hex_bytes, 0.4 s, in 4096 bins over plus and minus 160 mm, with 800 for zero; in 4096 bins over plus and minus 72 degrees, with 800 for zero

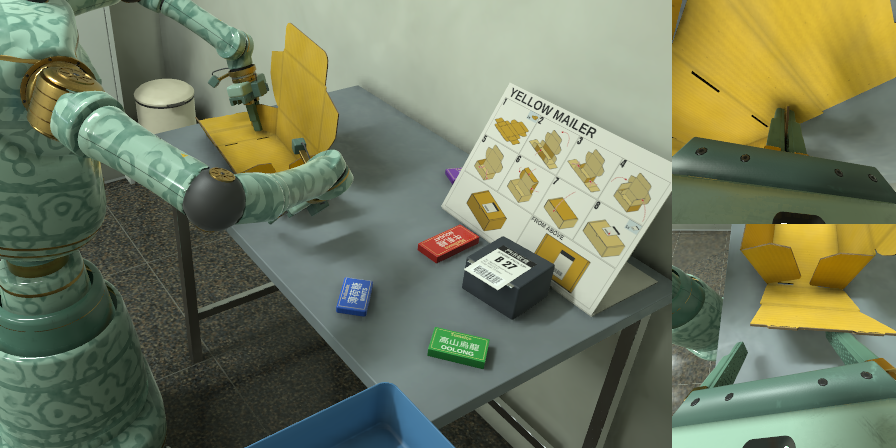R -62 808 1256, -32 71 62, 76 -20 62, 110. L -172 843 1677, 27 94 -19, 46 5 89, 2. Base. Camera 864, 2 56 83, 100 -3 0

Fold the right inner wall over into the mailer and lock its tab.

83480C7EE80080080000F8027F98127D183980EFFF800800800
